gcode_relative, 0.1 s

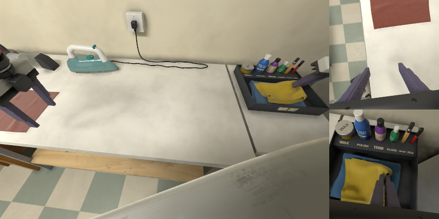R 378 -725 88, 39 -16 -91, -39 -92 -1, 4. L 510 300 120, 5 13 -99, 93 -36 0, 80. Base. Head -17 52. Camera 141 -22 466, 58 -18 -79, -30 -95 0

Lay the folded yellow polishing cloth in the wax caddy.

T1 G91 G1 X-4.4 Y-9.2 Z-10.3 A0.0 B0.0 C0.0 S5.5
